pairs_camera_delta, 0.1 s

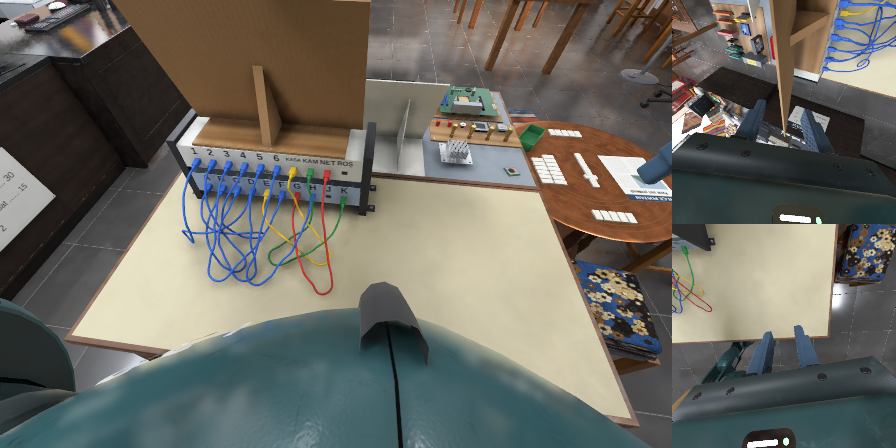R 346 -56 296, 0 48 88, 100 -2 2, 29. L -170 -350 385, -37 9 93, -37 90 -24, 50. Base. Head 8 52. Camera 612, 0 -62 -79

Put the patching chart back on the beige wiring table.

R: position x=+0 y=+0 z=+0 | L: position x=+0 y=-3 z=+11 rotation rx=+0.5 ry=-7.7 rz=-9.9 | base forward=+0 left=+0 turn_left=+0.0
